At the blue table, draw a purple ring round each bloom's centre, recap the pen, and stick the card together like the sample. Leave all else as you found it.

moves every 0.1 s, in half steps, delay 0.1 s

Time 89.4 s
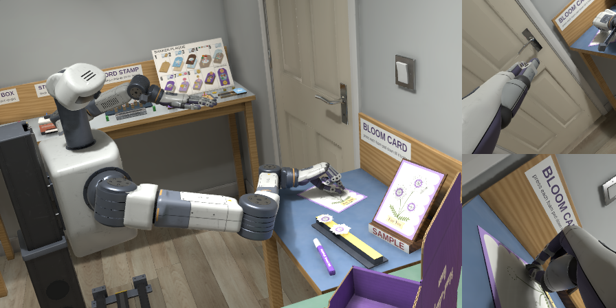C522 R558684600572566479570432523000t515538624i517553626m507545566r490542559l479541554e492656523 L442641679534594501406534498029t555396574i527357597m504347602r483355597l460377585e326629694

Rt500497500i499503500
Rt500495499i499505499
Rt500492500i499509499m500499504r500500502l500500502
Rt500491500m500500502r500500503
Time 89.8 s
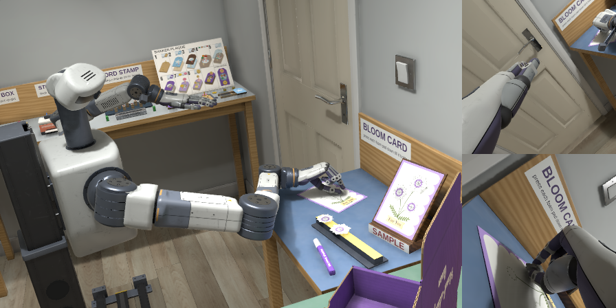C522 R558684600572566479569432523001t515535623i516558625m507544567r490542560l479541554e492656523 L442641679534594501406534498029t555396574i527357597m504347602r483355597l460377585e326629694

Rt500491501m500500502r500501503
R500502500t501491501m500500502r500500502l500500502
R500502500i500500501r500500502
Rt501492502m499500502r500500502l500500502
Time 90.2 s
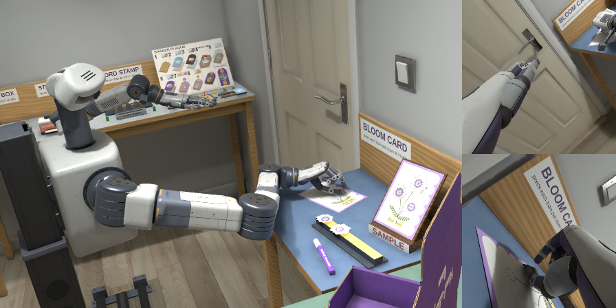C522 R558683601572566479569432523008t514531623i515563625m507544571r490542563l478541557e492656523 L442641679534594501406534498029t555396574i527357597m504347602r483355597l460377585e326629694

R498502498t501492502m499500502r500500502
R496502498m500500502
R492502497m500500502r500499501l501499501
R492502497t502493502m500500502
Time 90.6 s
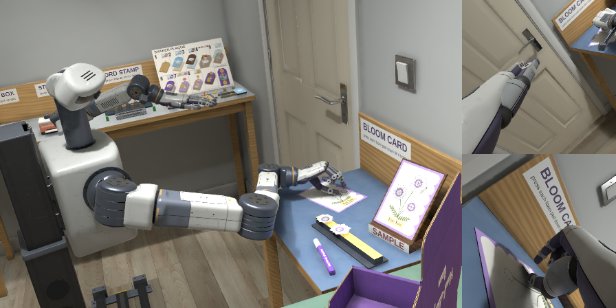C522 R557683600572566479569432523009t515529624i516562626m506544573r490541565l478540559e492656523 L442641679534594501406534498029t555396574i527357597m504347602r483355597l460377585e326629694

R489504495r500499501
R489504495l500499501
R487504495e501494494
R487504495
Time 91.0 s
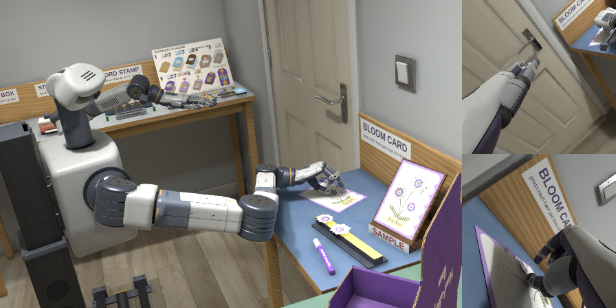C522 R555682600572566479569432523009t516529624i516562626m506544574r490540566l478539560e492656522 L442641679534594501406534498029t555396574i527357597m504347602r483355597l460377585e326629694

R489504495t500493501
R489502495500500502500t500494501
R489488495501498508500
R491476493502498516500
